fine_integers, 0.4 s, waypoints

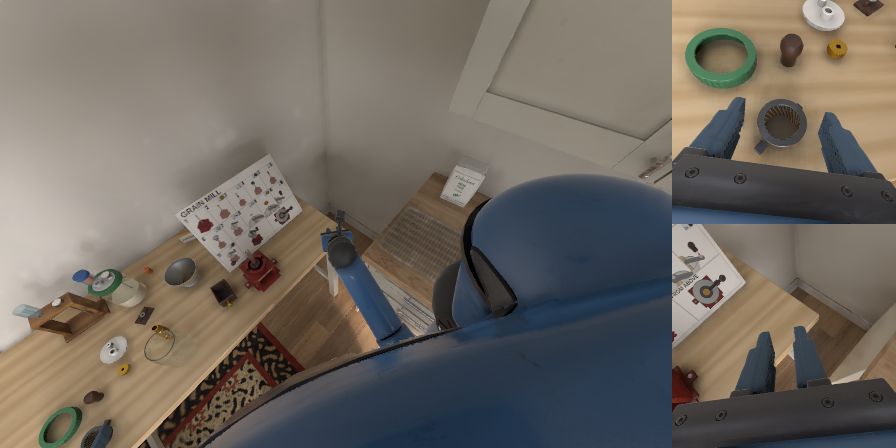R 514 -271 204, 72 -26 -64, -33 -94 0, 23. L 336 582 52, 77 5 -64, 7 -100 0, 79. Base. Camera 110 -62 894, 51 -28 -82, -49 -87 -1
51371,-27110,20377,26850,-4570,12480,2331,33575,58213,5246,-28184,-917,-13209,7851,0,0,0

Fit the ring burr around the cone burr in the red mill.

51423,-27208,20445,26846,-4575,12486,2330,34294,58268,3846,-28173,-939,-13186,7851,21,-10,-2
